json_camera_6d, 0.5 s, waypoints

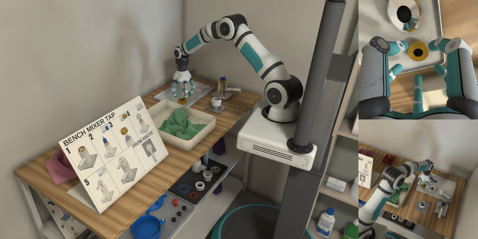R 18 -154 1775, 1 85 53, -28 51 -81, 71, tips 0 -43 147, 41 -13 147, 26 35 146, -26 35 146, -41 -13 147. Base. Camera 871, -1 -85 -53
{"arm": {"position": [0.018, -0.154, 1.775], "rotation": [0.959, 0.142, -0.246, -0.284, 0.507, -0.814], "gripper": 0.071, "thumb": [0.000, -0.043, 0.147], "index": [0.041, -0.013, 0.147], "middle": [0.026, 0.035, 0.146], "ring": [-0.026, 0.035, 0.146], "little": [-0.041, -0.013, 0.147]}, "base": [0.000, 0.000, 0.000]}

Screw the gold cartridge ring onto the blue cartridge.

{"arm": {"position": [0.017, -0.129, 1.793], "rotation": [0.959, 0.143, -0.246, -0.285, 0.507, -0.813], "gripper": 0.071, "thumb": [0.000, -0.043, 0.147], "index": [0.041, -0.013, 0.146], "middle": [0.026, 0.035, 0.146], "ring": [-0.025, 0.035, 0.146], "little": [-0.042, -0.013, 0.147]}, "base": [0.000, 0.000, 0.000]}
